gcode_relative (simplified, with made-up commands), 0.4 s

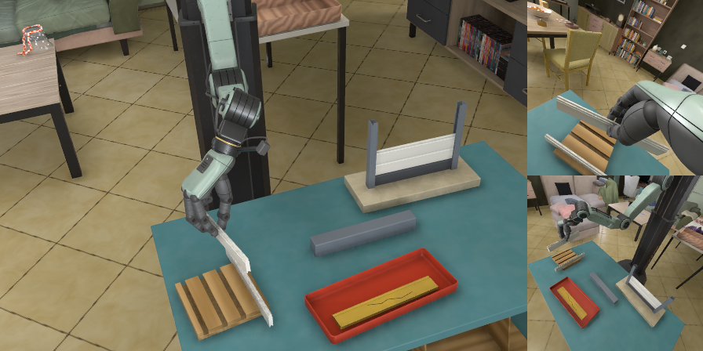R 815 15 1022, 19 9 -98, 49 -87 1, 4, tips 19 44 148, 31 67 150, 8 67 150, -13 52 68. Camera 1800 155 1900, -80 -2 -61, 3 100 -7

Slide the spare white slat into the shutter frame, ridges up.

G91 G1 X-52.9 Y74.9 Z16.3 A0.0 B-0.1 C10.5 S0.0
